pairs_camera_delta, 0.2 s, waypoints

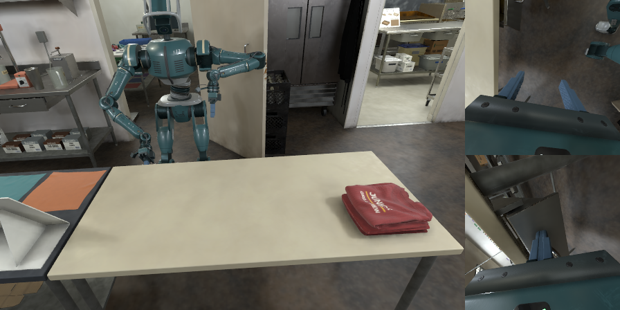R -456 91 1395, 20 87 -44, 10 43 90, 0. L -110 -228 1461, -3 96 27, -2 -27 96, 71. Base. Camera 1524, -5 -85 -53

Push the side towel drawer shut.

R: position x=+0 y=+3 z=-4 rotation rx=+0.0 ry=+0.1 rz=+0.0 grip=+1 | L: position x=+0 y=+0 z=+0 | base forward=+0 left=+0 turn_left=+0.0
